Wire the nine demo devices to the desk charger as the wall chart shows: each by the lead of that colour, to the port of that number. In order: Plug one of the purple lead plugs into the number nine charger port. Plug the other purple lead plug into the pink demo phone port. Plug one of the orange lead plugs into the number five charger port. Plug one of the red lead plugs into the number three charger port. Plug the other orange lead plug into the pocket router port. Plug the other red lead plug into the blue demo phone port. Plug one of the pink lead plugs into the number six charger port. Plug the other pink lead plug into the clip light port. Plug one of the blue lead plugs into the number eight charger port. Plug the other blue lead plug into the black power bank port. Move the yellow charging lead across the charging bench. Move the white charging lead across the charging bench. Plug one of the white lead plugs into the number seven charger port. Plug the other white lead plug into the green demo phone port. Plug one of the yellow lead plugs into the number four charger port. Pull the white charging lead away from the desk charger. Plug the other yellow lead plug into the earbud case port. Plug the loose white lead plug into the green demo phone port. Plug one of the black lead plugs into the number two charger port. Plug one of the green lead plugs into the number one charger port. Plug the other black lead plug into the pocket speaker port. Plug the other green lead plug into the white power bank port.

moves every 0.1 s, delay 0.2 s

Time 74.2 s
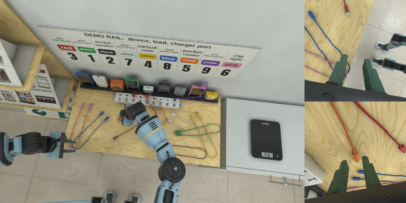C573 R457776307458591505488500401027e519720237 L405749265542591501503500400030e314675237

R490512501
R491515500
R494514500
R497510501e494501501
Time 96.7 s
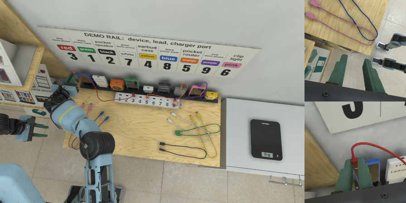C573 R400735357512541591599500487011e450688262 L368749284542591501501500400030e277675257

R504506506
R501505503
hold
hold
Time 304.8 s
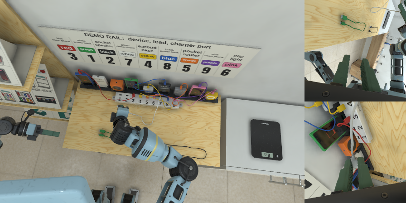C573 R460740313486570570476566429011e532726238 L386743280586550489550413494022e292714224

R504494514509483474500e501479507
R503494514508483473500
R504495514508484472500
R503495514508484472500
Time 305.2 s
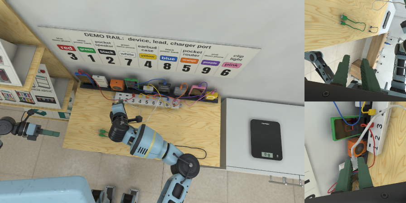C573 R462737321495563577530575441011e532715242 L386743280586550489550413494022e292715224

R503495514507485472500
R503496514506486472500
R503497514506486471500
R503497514506486470500
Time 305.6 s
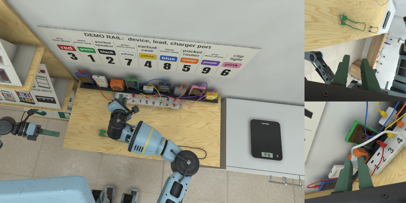C573 R463735326502556583567561457011e531710244 L386743280586550489550413494022e292714224

R503497514506487470500
R503498514505488471500e491482506
R503499513504490474500
R502499512503492478500
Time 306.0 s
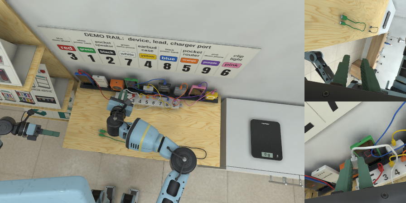C573 R464734332508547588594525478011e528703247 L386743280586550489550414494022e292714224

R502501515501496488500
R503501518501499496500
R502502511
R500502503
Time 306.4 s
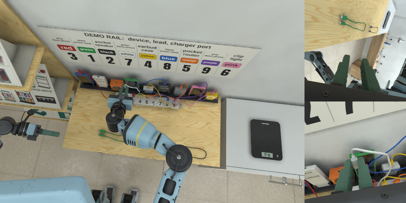C573 R465733339512541590599500487011e524698249 L386743280586550489550413494022e292714224

R500500500
hold
hold
hold
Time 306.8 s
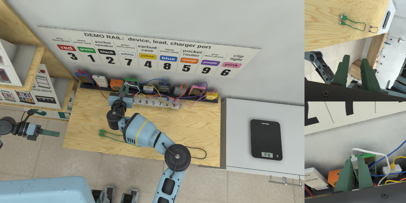C573 R466734341512540591599500487011e523699250 L386743280586550489550413494022e292714224

hold
hold
hold
hold
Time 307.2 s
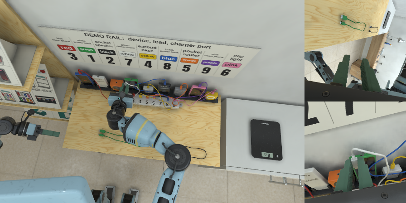C573 R466734341512540591599500487011e523699250 L386743280586550489550413494022e292714224

R503501507
R507502515
R509504521
R510505522
R507506518
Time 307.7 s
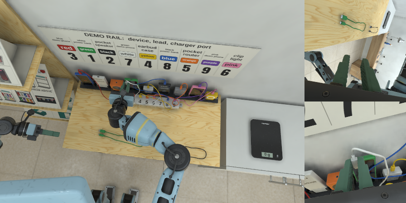C573 R467734344512541591599500487011e523699250 L386743280586550489550413494022e292714224

R504506512
R502506507500500501500
R501505504
hold
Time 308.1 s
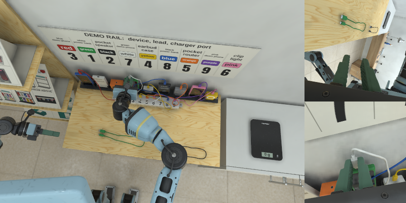C573 R471737352512541591599500487011e520701251 L386743280586550489550414494022e292714224

R500500500
hold
hold
R500502500
R500504500
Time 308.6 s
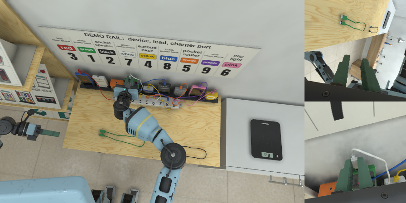C573 R471738353512541591599501487011e520702251 L386743280586550489550413494022e292714224

R500505500
R501506500
R501506500
R500507500 L500500501
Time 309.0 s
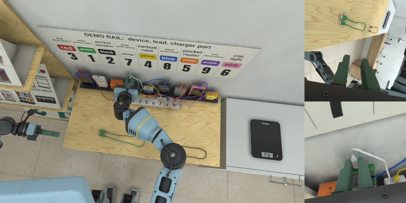C573 R471739353512540591599501487011e520702251 L386743280586550489550413494022e292714224

R500509500
hold
R501510501
R500510501
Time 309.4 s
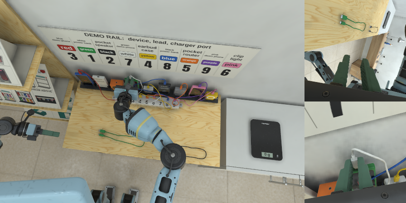C573 R471739353512539591599501487011e520703251 L386743280586550489550413494022e292714225

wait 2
R500510501
R500512501
R500513501
hold
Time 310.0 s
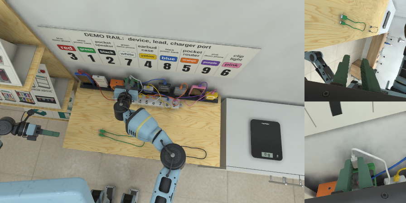C573 R471740353512539591599501487011e520703251 L386743279586550489550413494022e292714225

R500511501
R500512501
R500513501
hold
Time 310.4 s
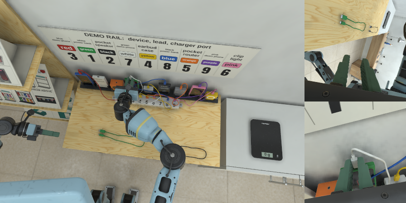C573 R471741353512538592599501487011e519704251 L386743279586550489550413493022e292714225

R500514501
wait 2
R500511501
R500507501
R500504501
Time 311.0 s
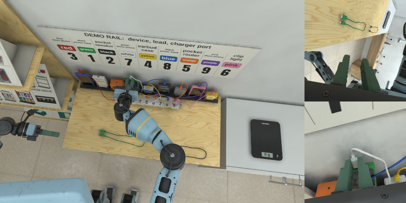C573 R471741353512538592599500487011e519704251 L386743279586550489550413494022e292714224

R500501501
hold
R500500500
hold
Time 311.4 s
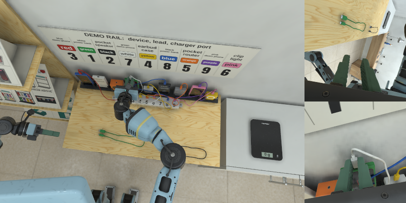C573 R471741353512540591599500487011e520703251 L386743280586550489550413494022e292715225

hold
R500500500500500500512
hold
hold
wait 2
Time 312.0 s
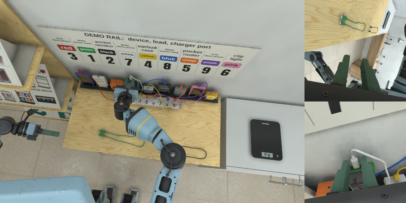C573 R471740353512541591599500487023e520703251 L386743280586550489550413494022e292714224

hold
hold
R500501500
R500502500
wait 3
R500496486
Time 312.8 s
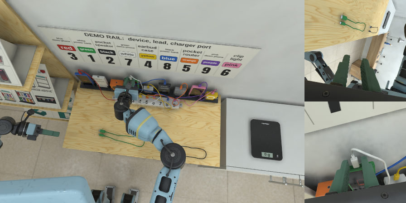C573 R471741353512541591599500487023e520703251 L386743280586550489550413494022e292714224

R501491470
R502486456
R503484446499501501500
R506485445495505506500e525488487
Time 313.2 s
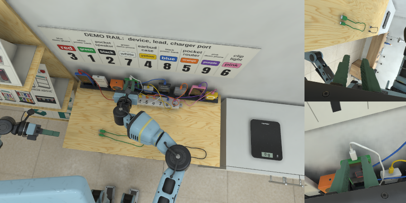C573 R471738344512541591599500487023e524702249 L386743280586550489550413494022e292714225

R510489448491511511500
R519495455487516516500
R528502460483519520508
R533506464482520522500
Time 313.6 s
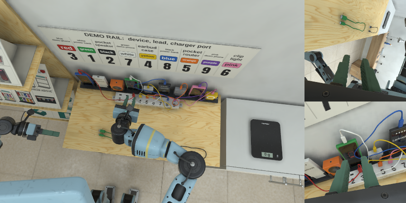C573 R474733321515550585597511476023e535698243 L386743280586550489550413494022e292714224

R534512465483520522500
R533518466483520522500
R531522467483520522500
R530524468483520522500
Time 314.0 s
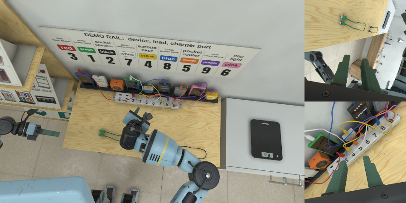C573 R490738303515577561574532441031e549701232 L386743280586550489550413494022e292714224

R529525469482520522500
R528524469483519522500e523506467
R527523469483519521500e523502465
R527523469483519521500
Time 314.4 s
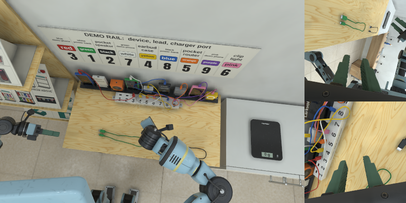C573 R502749289500593537541533415031e560705218 L386743280586550489550413494022e292714224

R527522470483520522500
R524525472483519522500
R520529476484519521500
R510531484486516517500
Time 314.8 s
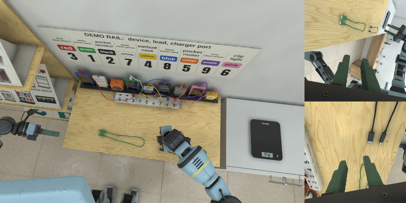C573 R513758277479596518509520402031e567706205 L386743280586550489550413494022e292714224

R502531492489512513500
R498528498494506508500
R499523499
R499513499
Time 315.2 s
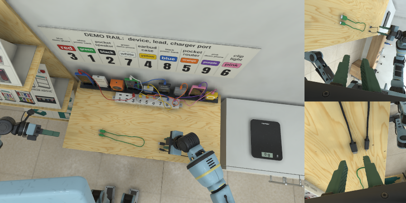C573 R516773271458591507484500401031e569711197 L386743280586550489550413494022e292714224

hold
hold
hold
hold
R500499501
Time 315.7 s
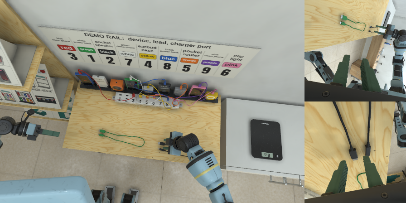C573 R516776271458590506485500401031e568712197 L386743280586550489550413494022e292714224

hold
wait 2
R496508501500501500500
R493516502
R493518502500500499500
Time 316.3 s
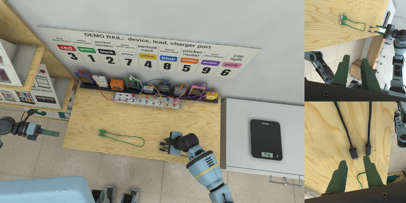C573 R516776271458590506485500401031e568712197 L386743280586550489550413494022e292714225

R495514502
R498511500
R500508500
R500504500
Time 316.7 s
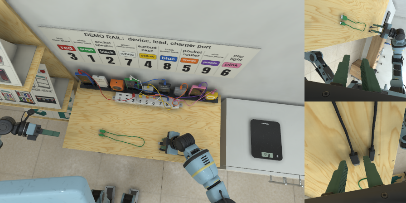C573 R513782272459591507484500401031e567715200 L386743280586550489550413494022e292714225

hold
hold
R500501500
R500502500
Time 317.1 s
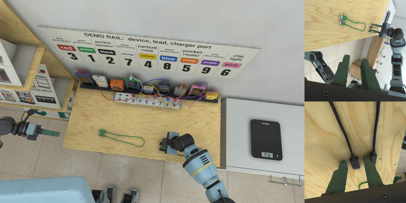C573 R513784272459591507484500401031e567716200 L386743280586550489550413494022e292714225

R500500500
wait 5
R500500500500500500469
hold
hold
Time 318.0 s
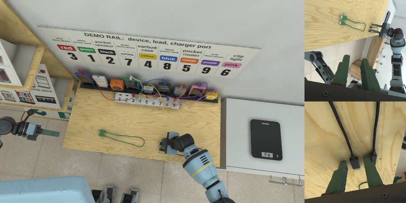C573 R513784272459591507484500401031e567716200 L386743280586550489550413494022e292714225

hold
hold
R500491500
R500478500
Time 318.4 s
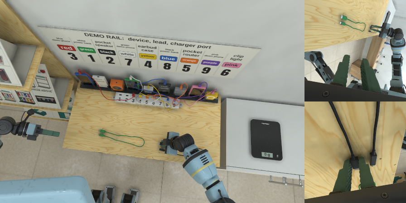C573 R513784272459591507484500401015e567716200 L386743280586550489550413494022e292714225

R501466501504495495500
R502460502510487486500
R498459507514483481500
R489464514515482480500
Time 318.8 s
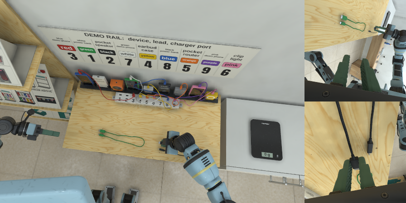C573 R514773272464593509490506401015e568713199 L386743280586550489550413494022e292714225

R479475522515481480500
R472487528515481480500e482500538
R467495530516482480500e477502541
R466498531516482480500
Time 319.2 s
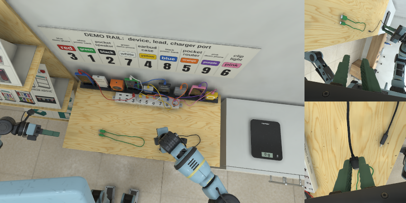C573 R507760280489596524523526406015e566709206 L386743280586550489550414494022e292714225

R466499531516481480500
R465498531516481480500
R465498531516482480500
R465498531516482480500
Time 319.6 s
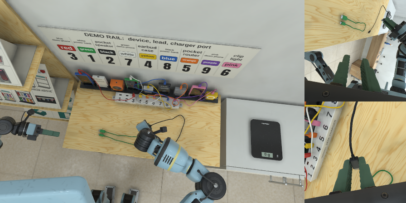C573 R490758295510586549561534428015e551711228 L386743280586550489550414494022e292714225

R464497531515481480500e467498529
R463497531515481480500e466497526
R464501531516481480500e467500521
R466506532516481480500
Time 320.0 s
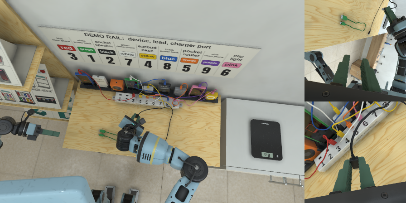C573 R474757309518568571587524456015e536711241 L386743280586550489550414494022e292715225

R471512529514483482500
R478516525512486485500
R485518519508490490500
R490518514503495496500
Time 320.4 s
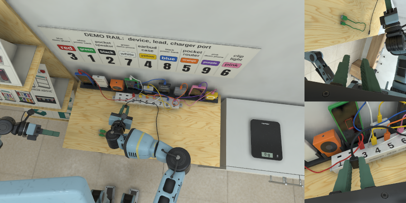C573 R462760321514548586598506480015e526712246 L386743280586550489550413494022e292714225

R495513509
hold
hold
hold
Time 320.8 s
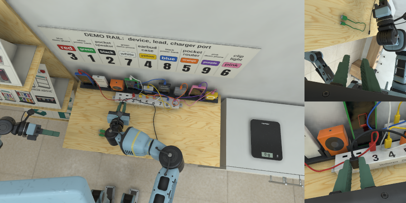C573 R458765327512543590599501487015e519716248 L386743280586550489550413494022e292714225

hold
hold
hold
hold
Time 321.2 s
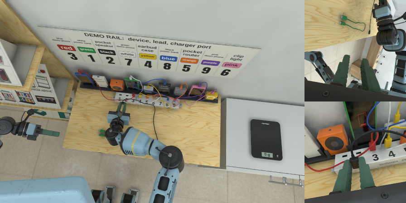C573 R459766326512543590599501487015e519716248 L386743280586550489550413494022e292714224

hold
hold
R500492503
R501484507
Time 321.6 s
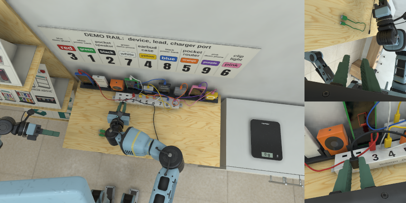C573 R459766326512543589599501487015e519716248 L386743280586550489550413494022e292714224

R503482514
R505486521501500499500
R505494525
R505503525
